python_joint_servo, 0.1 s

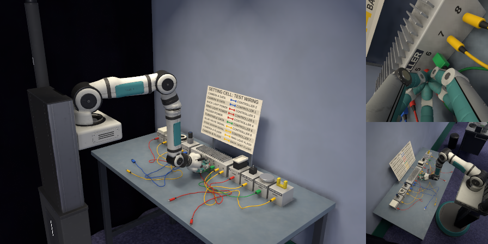R joints 15 78 100 160 63 25, 677 -88 867, 90 7 -43, -42 38 -83, 5, tips 0 -10 146, 10 -4 146, 6 8 146, -7 9 146, -10 -3 146. Torso joints 878. Base. Camera -488 -1369 1748, 58 74 -34, 79 -62 0
arm.servo_j([0.266, 1.366, 1.748, 2.794, 1.105, 0.430])
arm.gripper.move(0.005)
arm.move_thumb(0.000, -0.010, 0.146)
arm.move_index(0.010, -0.004, 0.146)
arm.move_middle(0.006, 0.008, 0.146)
arm.move_ring(-0.007, 0.009, 0.146)
arm.move_little(-0.010, -0.003, 0.146)
torso.move(0.878)
base.move(0.000, 0.000, 0.000)

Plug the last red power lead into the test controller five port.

arm.servo_j([0.263, 1.369, 1.741, 2.796, 1.102, 0.432])
arm.gripper.move(0.022)
arm.move_thumb(0.000, -0.022, 0.147)
arm.move_index(0.020, -0.007, 0.146)
arm.move_middle(0.012, 0.017, 0.147)
arm.move_ring(-0.013, 0.017, 0.147)
arm.move_little(-0.020, -0.007, 0.147)
